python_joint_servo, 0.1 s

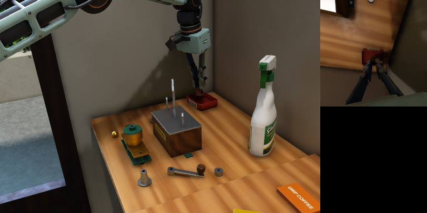R joints -11 65 19 43 -19 63 6, 728 222 86, 17 5 -98, -32 95 0, 14. Torso joints 240. Base. Camera 195 -597 466, 38 82 -43, 89 -45 -7
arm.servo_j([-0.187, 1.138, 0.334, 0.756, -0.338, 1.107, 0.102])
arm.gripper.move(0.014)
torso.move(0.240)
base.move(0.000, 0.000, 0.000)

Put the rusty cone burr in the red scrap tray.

arm.servo_j([-0.188, 1.146, 0.333, 0.756, -0.338, 1.100, 0.101])
arm.gripper.move(0.006)
